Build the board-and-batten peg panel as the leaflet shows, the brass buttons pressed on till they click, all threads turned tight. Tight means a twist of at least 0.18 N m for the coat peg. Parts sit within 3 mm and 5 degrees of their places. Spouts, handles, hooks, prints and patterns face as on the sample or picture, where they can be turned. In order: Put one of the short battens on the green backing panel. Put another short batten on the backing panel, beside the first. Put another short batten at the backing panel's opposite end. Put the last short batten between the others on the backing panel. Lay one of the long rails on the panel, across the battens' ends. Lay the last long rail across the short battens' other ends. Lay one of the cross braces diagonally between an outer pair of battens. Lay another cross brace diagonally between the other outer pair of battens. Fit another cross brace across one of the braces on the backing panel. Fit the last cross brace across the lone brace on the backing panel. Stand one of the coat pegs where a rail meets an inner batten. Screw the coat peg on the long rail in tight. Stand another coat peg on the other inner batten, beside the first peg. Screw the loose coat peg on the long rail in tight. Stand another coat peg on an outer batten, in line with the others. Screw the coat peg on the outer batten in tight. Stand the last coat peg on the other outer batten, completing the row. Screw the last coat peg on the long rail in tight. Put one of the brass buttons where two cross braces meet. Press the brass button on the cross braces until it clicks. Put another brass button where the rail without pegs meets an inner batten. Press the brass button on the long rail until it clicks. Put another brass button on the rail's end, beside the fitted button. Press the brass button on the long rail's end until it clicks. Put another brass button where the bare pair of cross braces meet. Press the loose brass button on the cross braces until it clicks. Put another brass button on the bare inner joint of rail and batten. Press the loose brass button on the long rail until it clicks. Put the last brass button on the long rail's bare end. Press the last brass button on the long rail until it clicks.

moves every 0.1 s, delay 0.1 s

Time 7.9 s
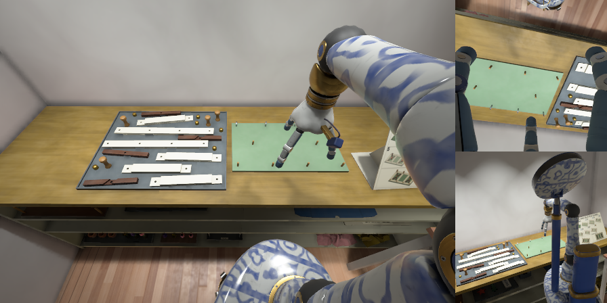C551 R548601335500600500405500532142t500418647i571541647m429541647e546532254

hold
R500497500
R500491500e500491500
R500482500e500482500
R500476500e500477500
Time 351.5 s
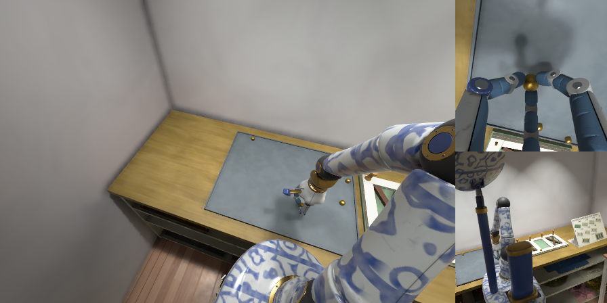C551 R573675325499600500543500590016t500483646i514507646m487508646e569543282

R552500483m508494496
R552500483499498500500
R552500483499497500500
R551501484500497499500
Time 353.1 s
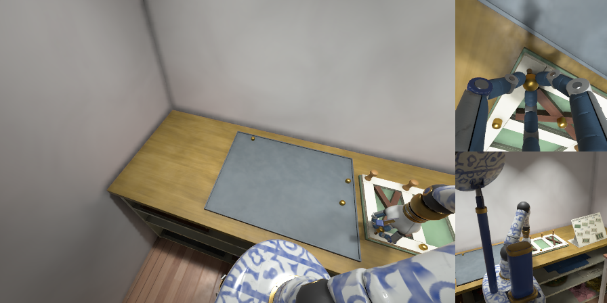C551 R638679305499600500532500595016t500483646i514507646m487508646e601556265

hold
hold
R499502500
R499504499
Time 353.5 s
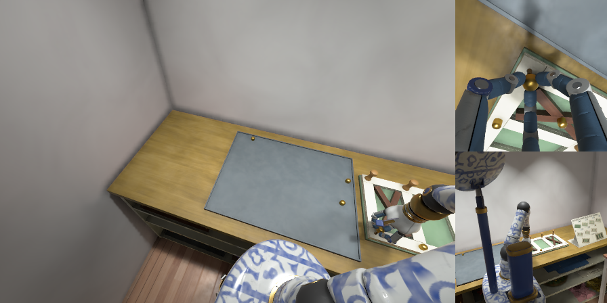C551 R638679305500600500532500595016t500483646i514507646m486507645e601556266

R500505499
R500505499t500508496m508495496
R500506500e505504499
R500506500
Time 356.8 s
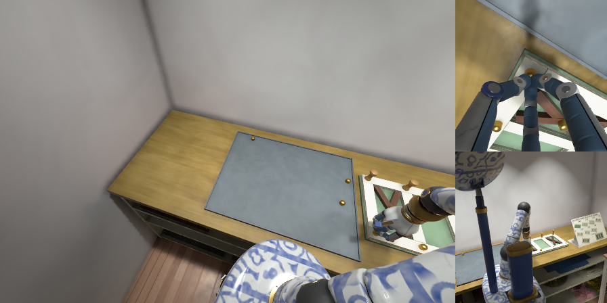C551 R638681305500600500532500595000t500492648i507503648m493504648e603556265

R499511498t500512493i483492490m516492490
R499512498t500525484i469483474m531483474
Rt500535472i459478455m541478455
R500511498i459478455
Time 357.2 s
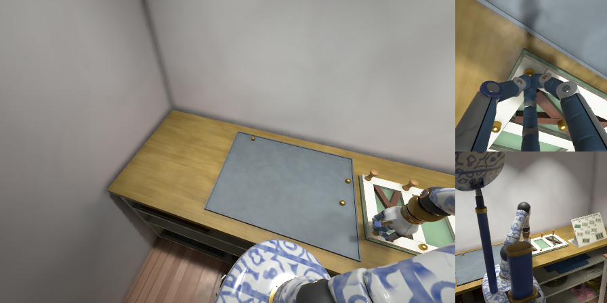C551 R638681305500600501532499595000t500493646i506502647m494502647e603557266

Rm540478456
Rt500532474
R500504498499500501500t500527479i465480464m535480465
R500493498t500508492i484492486m515492486
R496485503499498500500t500486500i510506498m490506499
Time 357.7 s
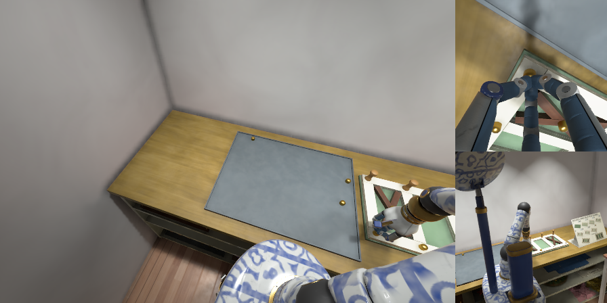C551 R638681305499600500532500595000t500495645i505503646m495503646e603557265

R489483512500495499500t500479502i518511501m482511501
R481488523501492498500
R475493531501489498500
R469494536501487498500t500497500
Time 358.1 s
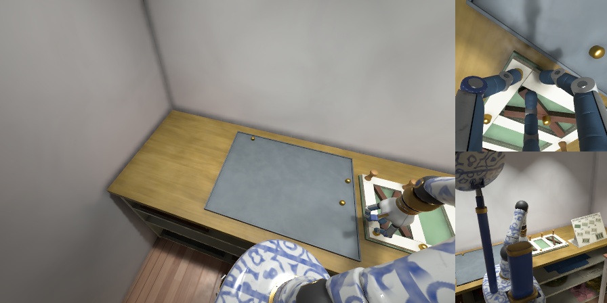C551 R633676310501600501526499597028t500476647i518511646m482511646e598553267

R466496541501485497500i502501500
R464497543501484497500
R464498543502485497500
R465498542502485497500e490502519
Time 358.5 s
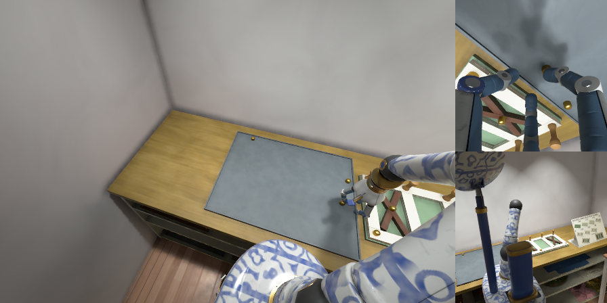C551 R617674328505600503502497600037t500473647i523513647m477514647e592552275

R465498542502485497500
R464499543503484498500
R464500543503484498500
R464500543503485498500
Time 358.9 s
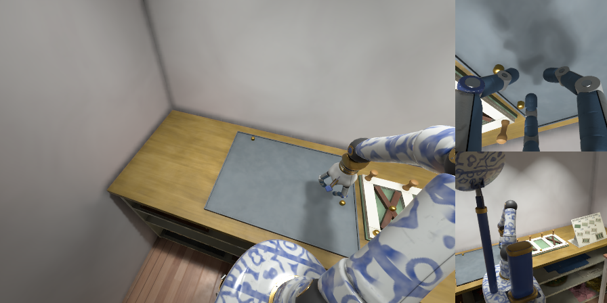C551 R602673347508599508479494598037t500473647i523513647m477514647e587553284

R465500542503485498500
R464501542503484498500
R465501542503485498500
R465501542504485498500
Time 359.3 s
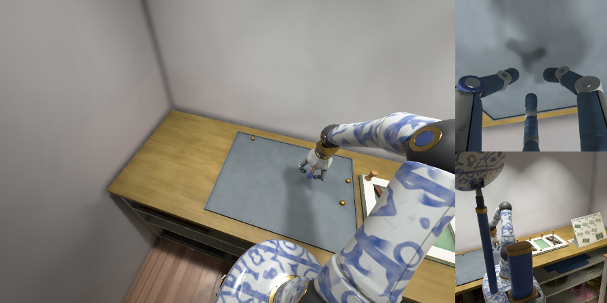C551 R589673363509599512460492591037t500473647i523513647m477514647e582557295

R465501542504485498500
R464501543504484498500
R465502542504484499500
R465502542504484499500
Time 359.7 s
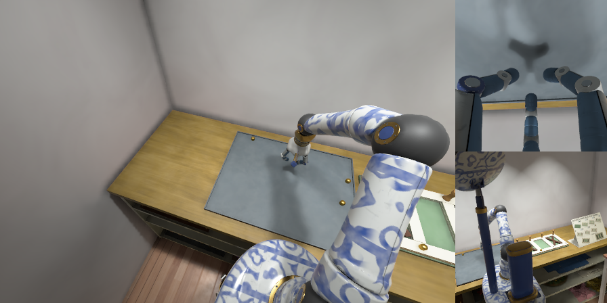C551 R572674383508598519438490577037t500473647i523513647m477514647e577563305

R465502542504485499500
R465502542504485499500e490526522
R466502542504485499500
R466503543505485500500
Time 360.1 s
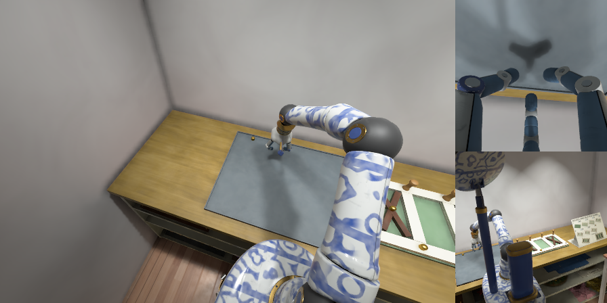C551 R556675402504597525422487561037t500473647i523513647m477514647e572573315

R465504543505484500500
R467504541504485500500
R467504540504485500500
R472506534504488500500
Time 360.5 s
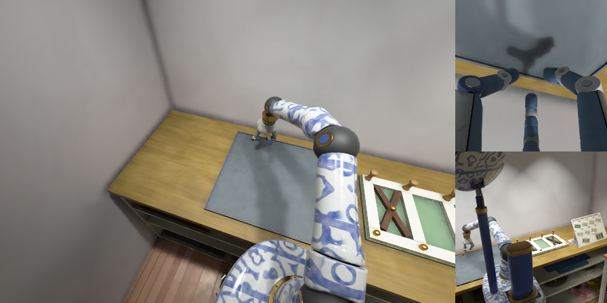C551 R543676417499595530411485543037t500473647i523513647m477514647e565588325

R479507526504491501500
R488505516503494501500
R496502507
hold
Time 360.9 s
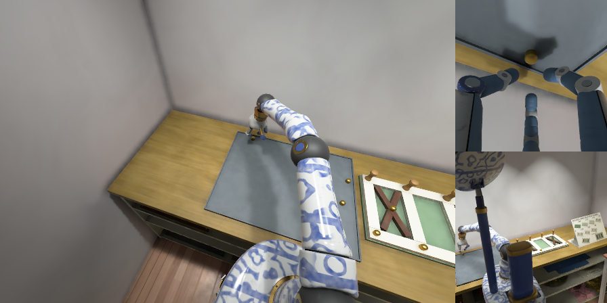C551 R533679429493594533406483529037t500473647i523513647m477514647e555603330

hold
R500500501
R500504502
R499509502
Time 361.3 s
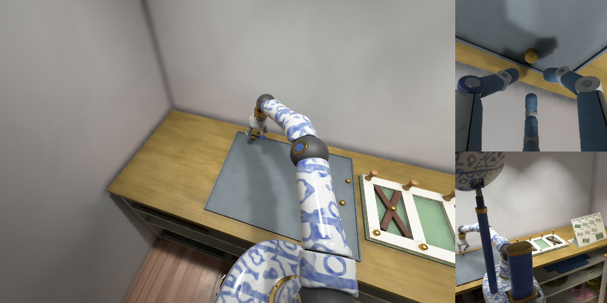C551 R533679430493594534406483529037t500473647i523513647m477514647e555603331

R499513501
R500514501
R501515501
R500516500t500503500i497498500m503498500
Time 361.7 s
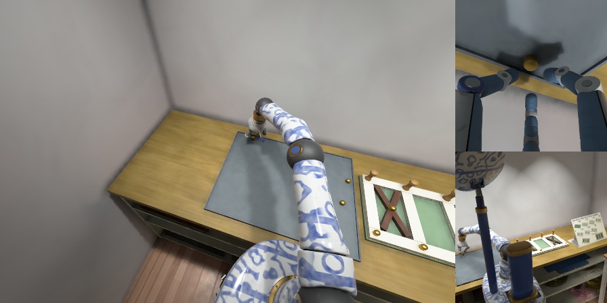C551 R533683430493594534406483529037t500473647i523513647m477514647e554607331

R500512500t500508500i492496500m508495500
R500508500t500512500i489494500m511494500
R500504500t500503499i496498498m504497498
R500502500t500505497i493495496m507496496
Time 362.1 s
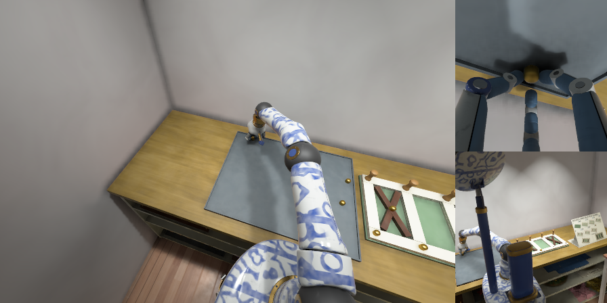C551 R533689430493594534406483529021t500482647i516510647m485509647e553610332

Rt500507496i490492494m509495494
hold
Ri493492496m505497498
Rt500507497
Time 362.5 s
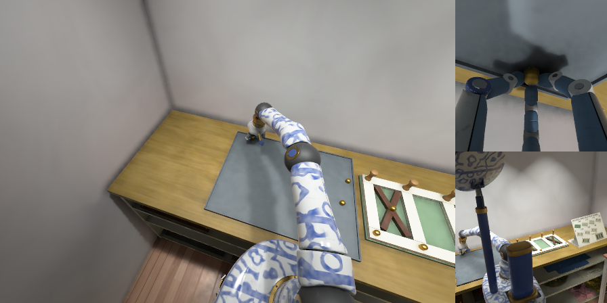C551 R533689430493594534406483529013t500482645i513511645m492505642e553611332

hold
Ri496491496
hold
hold
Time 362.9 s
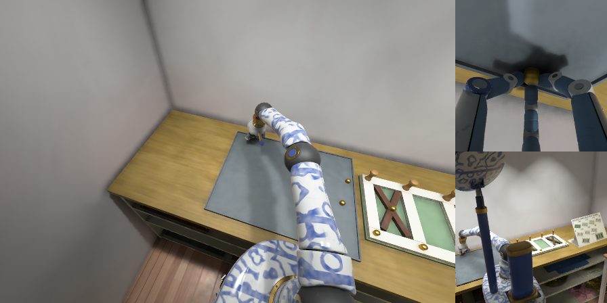C551 R533689430493594534406483529012t500482645i513511645m494504642e553611332

R504492497i496490497
R509485494
R519480487500501501500
R528481481
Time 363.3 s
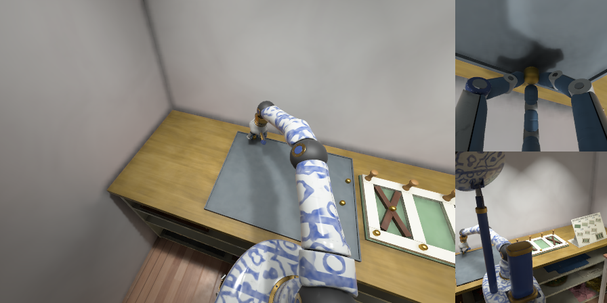C551 R536685428493594534406483529012t500482645i514510646m494504642e556607331

R538483474500502500500i494490495e541463482
R544485470
R546488468499502500500
R546490468499502500500
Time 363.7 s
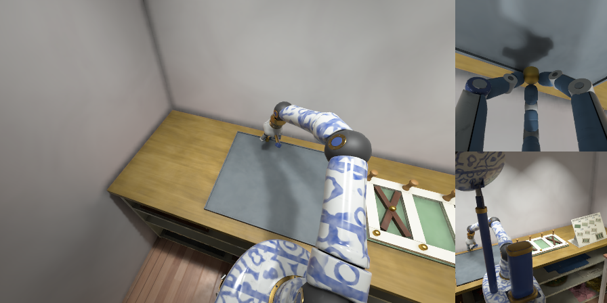C551 R552679417494594535407482531012t500482645i515510646m494504642e572591324

R546492468499502500500
R547493467499502500500
R547494467499502500500
R547495468499502500500
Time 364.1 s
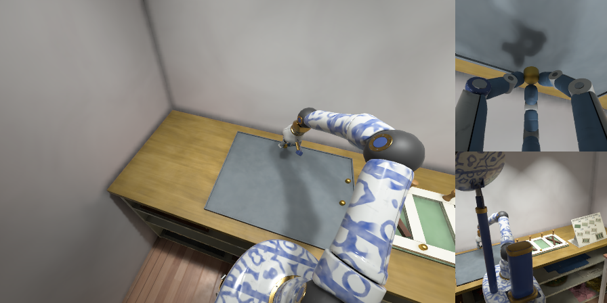C551 R572676403495594535408483534012t500482645i515510646m494504642e585580312

R547496468499502500500
R546497468500502500500
R546497468500502500500
R547497467499502500500e525497469
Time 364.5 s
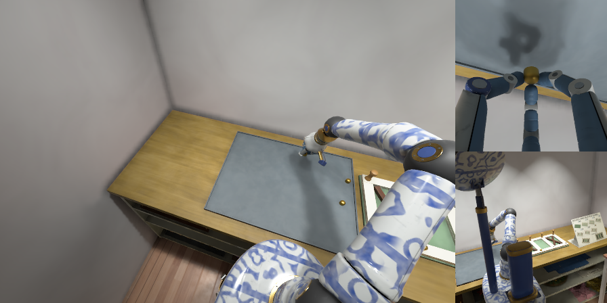C551 R590674392496594535409482537012t500482645i515510646m494504642e596574300

R547498468499503500500e524499469
R546498468
R546499468500502500500i495489496
R547499467500502500500
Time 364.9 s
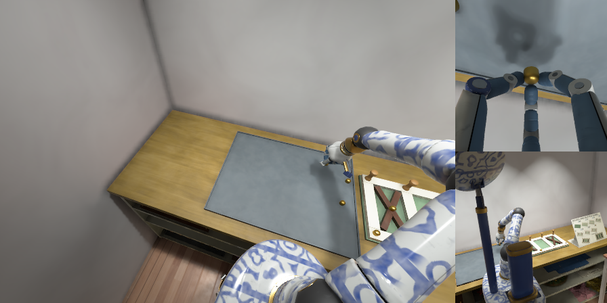C551 R612673376497594535410483540012t500482645i515510646m494504642e606572286

R547499467499502500500
R546499468499502500500
R547500468500503500500
R547501467500503500500
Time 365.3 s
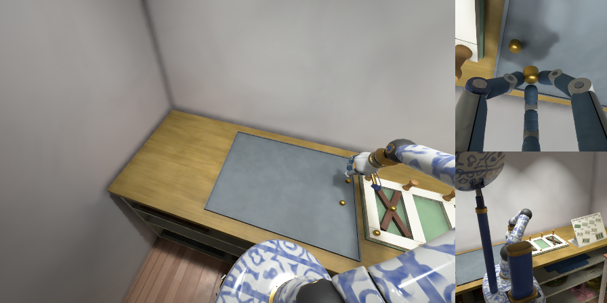C551 R632673362498594534411483543013t500482645i516509646m494504642e614574274

R547501467
R546501468499502499500
R546501468499503499500e512514477
R546502468500503500500
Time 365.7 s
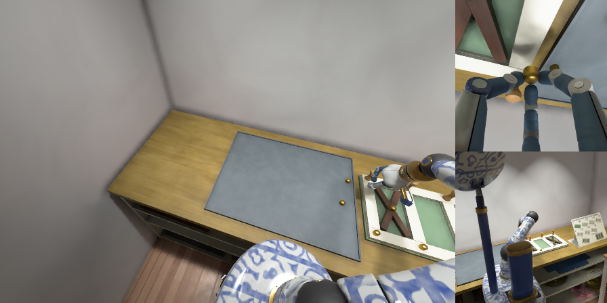C551 R652673349500594534413483546013t500482645i516509646m494504642e619578263

R547502467500502500500i493490495
R546503468500502499500
R545503469500502499500
R541504471500502499500
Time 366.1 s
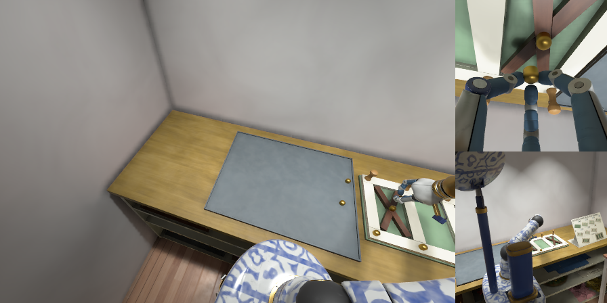C551 R670674336501594534414483548013t500482645i516509646m494504642e624586254

R533505477500502499500
R524505483
R513503491499501500500
R504501497
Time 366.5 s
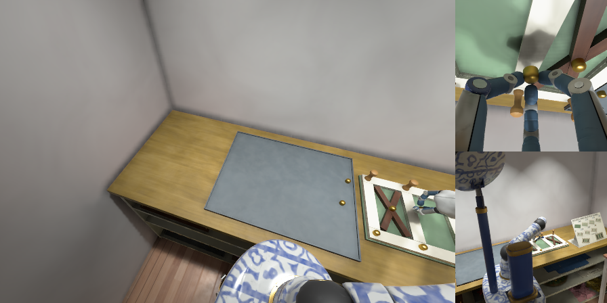C551 R685676326502594534415483550013t500482645i516509646m494504642e627593251

hold
hold
B500498500
B500493500
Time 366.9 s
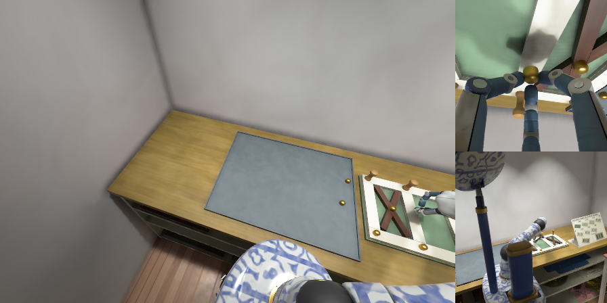C551 R686676325502594534416483551013t500482645i516509646m494504642e627594252

B499485501
Rt500506498i492490494 B498476501
B498469501
B498463501
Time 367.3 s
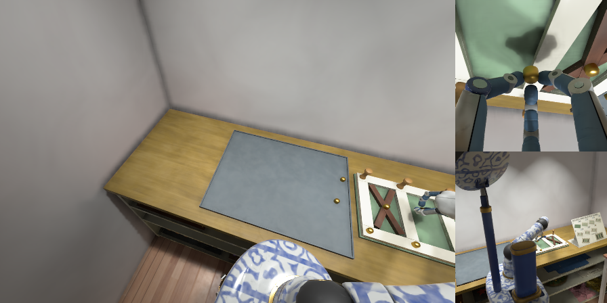C551 R686676325502594534416484551013t500482646i515509646m494504642e626593252

B498458501
B497455501
Rt499508497i494491496 B497453501
R500500500 B497452501
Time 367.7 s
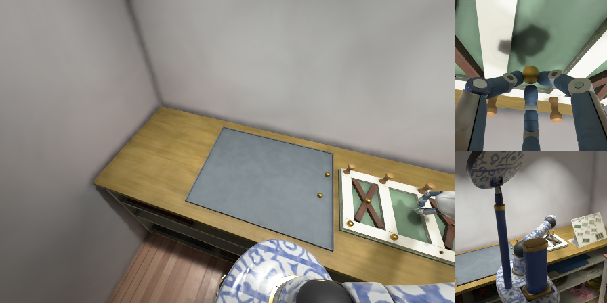C551 R686677325502594534416483551013t500481646i515508646m494504642e625594252

B497454501
B497457501
B498462501
B499467501
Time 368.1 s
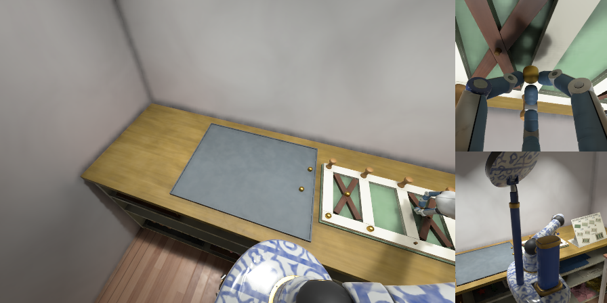C551 R685677326502594534416483551013t500482646i515509646m494504642e627594252

B499472501
B499480500
B499488500
hold
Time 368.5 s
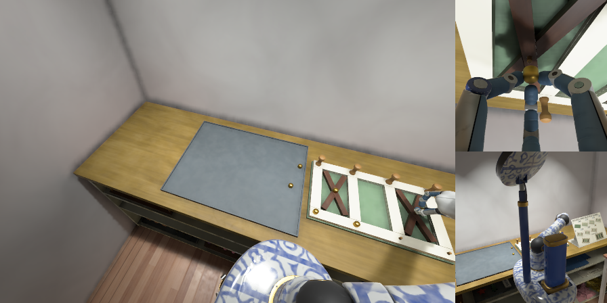C551 R685677326502594534416483551013t500482646i515509646m494504642e626594252

hold
hold
hold
hold
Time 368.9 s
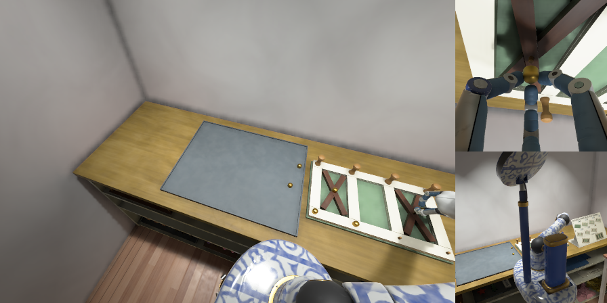C551 R686677326502594534416483551013t500482646i515509646m494504642e627594252

R500501500
R500504501
R500506501500500501500
R500506501
R500505501
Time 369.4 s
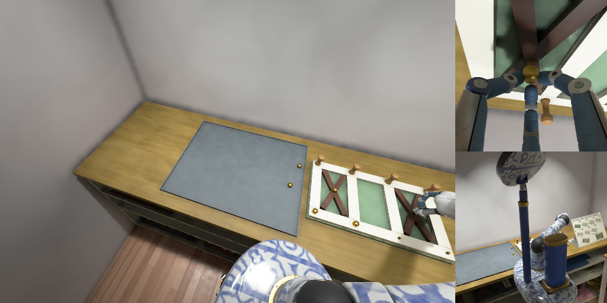C551 R686678326501594534416483551013t500482646i515509646m494504642e627595252

R500505502499500501500
R500505502
R500506501
R500506499
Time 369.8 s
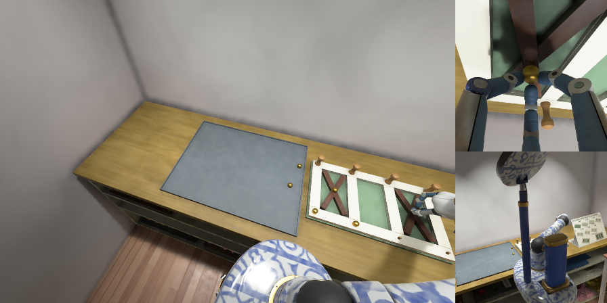C551 R686680326500594533416482551013t500482646i515509646m494504642e628597254

R500505499
R500505500
R500505500
R500504500
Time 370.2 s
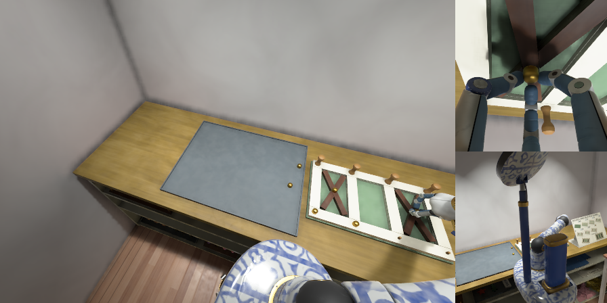C551 R686683326500594533416482551013t500482646i515509646m494504642e628598254

hold
hold
Rt500505498i495494497
R500500500t500502499i499498499
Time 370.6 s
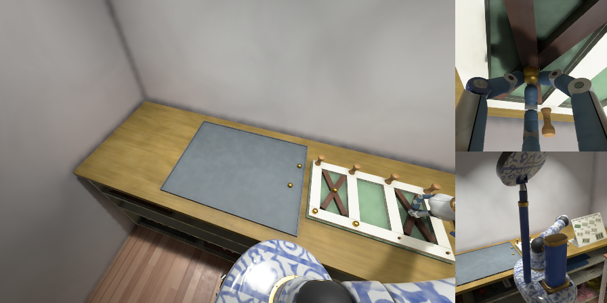C551 R686684326500594533416482551013t500482646i515509646m494504642e628599254

Rt500499500i501500500m499500500
R500499500t500498500i502500500m498501500
R500498500t500498500i502500500
R500497500t500498500i502500500m497502501
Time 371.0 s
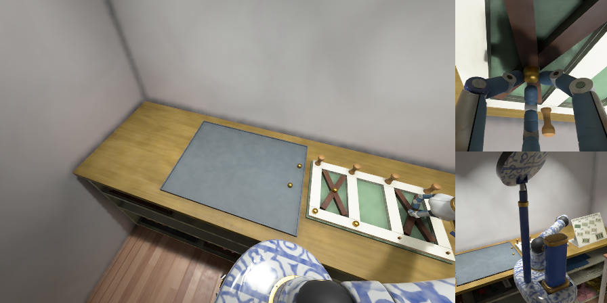C551 R686684326500594533416482551016t500480646i517510646m493504642e628599254

R500493500t500494500i506503500m491505502
R500489500499500500500t500502500i498499500m494503505
R500490500494500500500t500504500m497502504
R500493499488500500500t500504500i496498500m499501503
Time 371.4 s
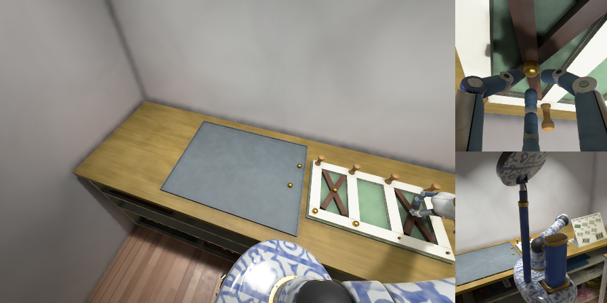C551 R686681326500595532416483551025t500476646i520512646m487507644e628597254

R499496499485500500500t500504500i496498500m503499501
R499497498485500501500t500504500i496498500m504498500
R500499498485500501500t500504500i496498500m505497500
R500501498485500500500t500504500i496497500m505497500
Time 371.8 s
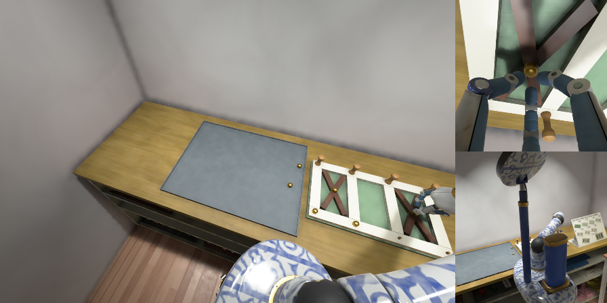C551 R686679325499599512416493554015t500483646i514508646m488507647e626596265

R499503500490500500500t500504500i496497500m504497500
R499505500t500504500i496497500m505497500
R501505499t500504500i496498500m505497500
R500505500t500504500i496498500
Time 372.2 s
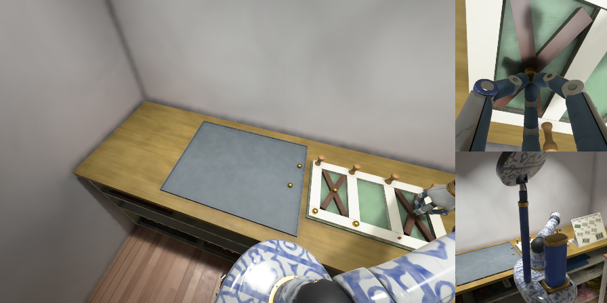C551 R686681324499600500416499554004t500488646i510505647m493504647e625600274

R500506500t500504500i495498500
R500508499t500505500i495497499
R500510499t500505500
R500512500t500503498i495497497m505498497
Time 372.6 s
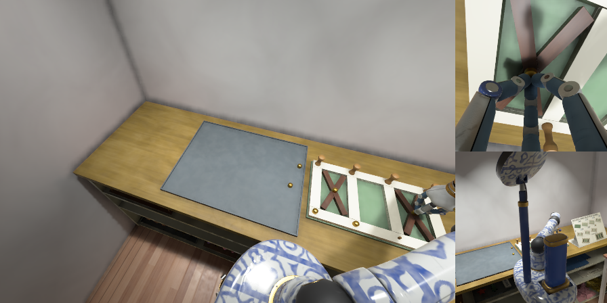C551 R686681324499600500416499554000t500491647i508504648m495503647e625601274

R500512500t500505497i493496496m507497496
Ri493496497
R501511499t500507496i490495495m511495495
hold
R501510499t500507497
R501500499t500501498i495498497m504498497
R501489499t500492500i505504500m493505500
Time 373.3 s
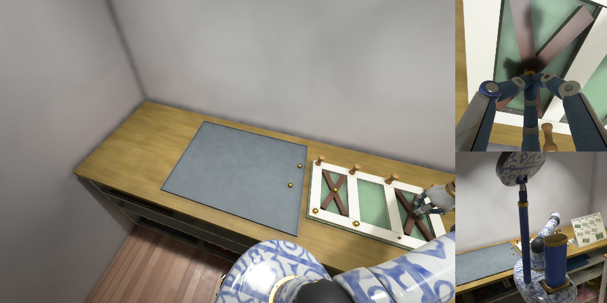C551 R686681325499600501416499554000t500492647i508504647m495502647e625601274

R499478500t500486500i512508500m486508500
R496472501t500487500i512508500m486509500
R487472508500503500500t500492500
R476473515500506500500
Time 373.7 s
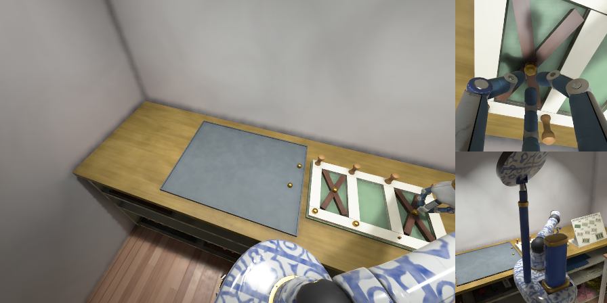C551 R685675324499600500416499554016t500482646i514508646m487507646e624596273

R466476520500508500500e490469496
R460482524500509500500e489472499
R457487525500510500500
R455490527500511501500
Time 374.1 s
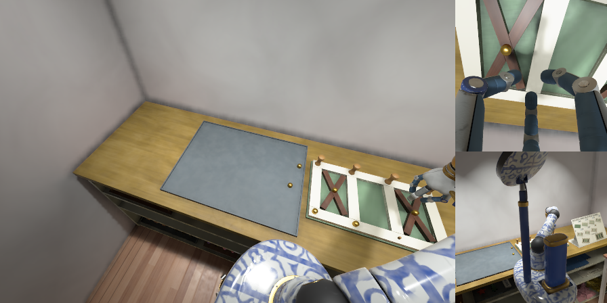C551 R672664332500600500422500563030t500477646i520512646m480512646e620584272

R455492527500511501500
R455494527500510501500
R455496527501510501500
R455498527501510501500
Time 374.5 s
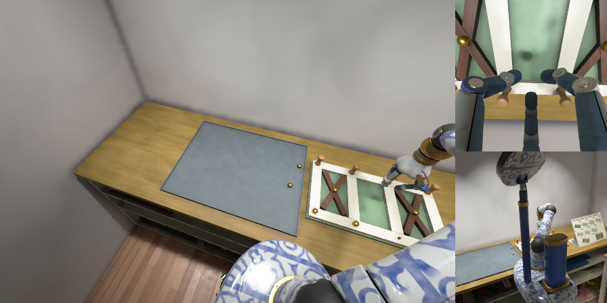C551 R652661344500600500433500575030t500477646i520512646m480512646e613574277

R455499527500510500500e486492515
R455500527500511500500
R454501527500511501500
R455503527500510501500
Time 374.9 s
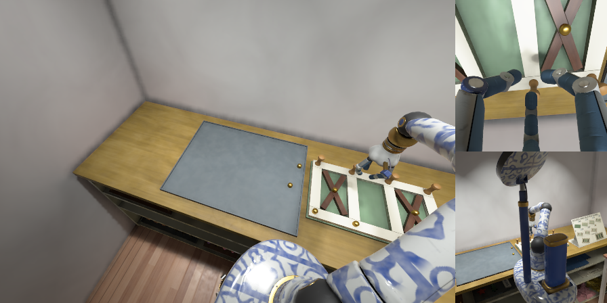C551 R633660355500600500446500584030t500477646i520512646m480512646e606569283

R455505527500510501500
R455506527500510500500
R455507527500510500500
R455510527501510500500
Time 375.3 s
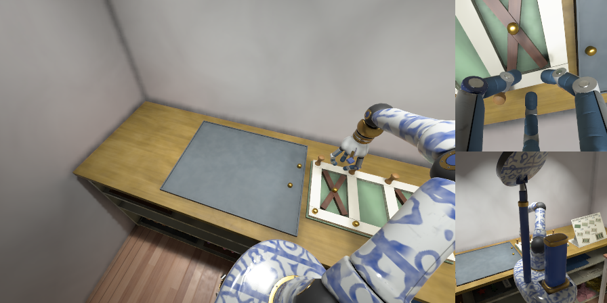C551 R614662366500600500459500591030t500477646i520512646m480512646e599569293

R456513526501510500500
R457516525500510501500e485512524
R462522522500509501500e487516523
R469527519501508500500e488517521
